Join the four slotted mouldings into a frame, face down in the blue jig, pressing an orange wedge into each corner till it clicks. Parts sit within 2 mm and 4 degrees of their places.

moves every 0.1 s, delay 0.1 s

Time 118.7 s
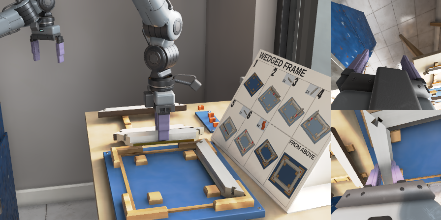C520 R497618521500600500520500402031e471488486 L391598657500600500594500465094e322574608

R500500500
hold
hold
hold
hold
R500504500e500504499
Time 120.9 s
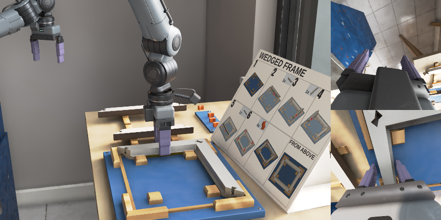C520 R497627521501600501521501402054e475493490 L391598657500600500594500465094e322574608

R500497500
R500492500
R500487501
R499482504
R497484514
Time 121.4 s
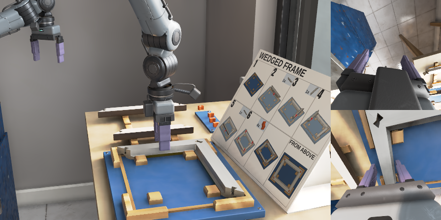C520 R497624522501600501521501402054e473491488 L391598657500600500594500465094e322574608

R494492528e504506504
R491499541e511513513
R490501549
R489501549499500501500
R490500545
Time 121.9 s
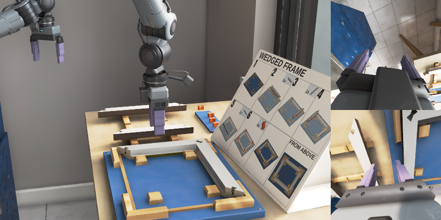C520 R494620538501600501521501402054e476494492 L391598657500600500594500465094e322574608

R493500534
R495500520
R498500508
hold
hold
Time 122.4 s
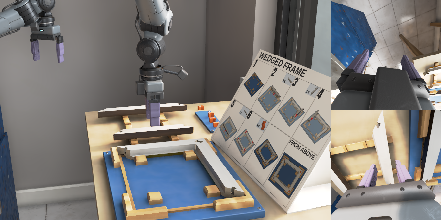C520 R490620554500600500521500402054e482498501 L391598657500600500594500465094e322574608

hold
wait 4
R500509500
R500517500
R500519500
R500517500
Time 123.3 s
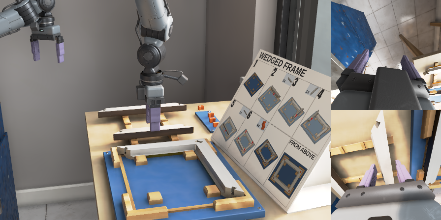C520 R490624554500600500521500402054e483500503 L391598657500600500594500465094e322574608

R500511500
R500504500
hold
hold
hold
R500500500500500500460
